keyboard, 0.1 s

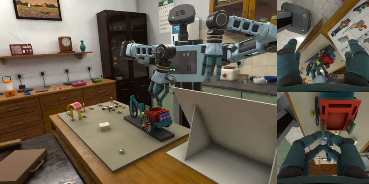R 79 227 826, -18 96 20, -82 -3 -57, 0, tips 19 -8 131, 19 9 131, -19 6 130, -19 -5 130. L 302 124 763, -9 100 2, -18 0 -98, 112, tips 19 66 131, 19 -66 131, -19 -66 131, -19 66 131. Base. Camera 404, -1 23 97, 100 6 0

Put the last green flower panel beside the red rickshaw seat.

R> a1 f2 s1 x1
